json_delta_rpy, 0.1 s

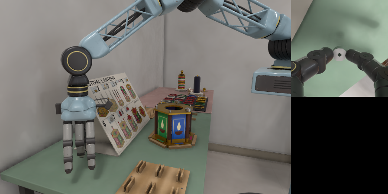R 594 682 66, 1 0 -100, -77 64 -1, 19, tips 0 -22 175, 30 94 177, 0 20 178, -30 95 177. Camera 108 1027 357, 55 -81 -21, -83 -56 0

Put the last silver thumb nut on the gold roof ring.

{"arm": {"position": {"x": -21.7, "y": -11.6, "z": 9.6}, "rotation": {"roll": -0.1, "pitch": 0.0, "yaw": 5.5}, "grip": 0.03}}
